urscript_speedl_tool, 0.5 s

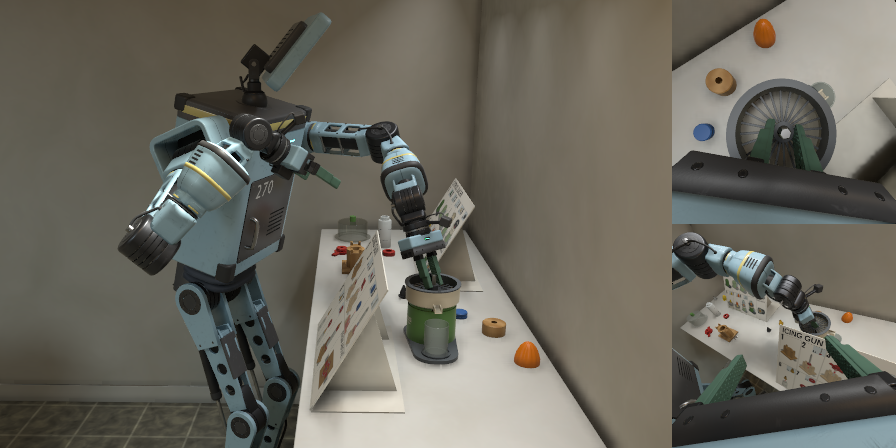R -38 290 1453, 66 56 49, 60 0 -80, 110. L 242 561 1511, 28 90 -34, -78 0 -63, 26. Base. Camera 714, 0 26 96, 100 -1 0

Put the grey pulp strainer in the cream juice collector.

speedl(in_tool([0.000, 0.000, 0.000, 0.00, 0.00, 0.00]), a=5) # right
rq_move(0) # right
speedl(in_tool([-0.001, 0.000, 0.003, -0.01, 0.00, 0.00]), a=5) # left
rq_move(116) # left
set_base([0.000, 0.000, 0.000])
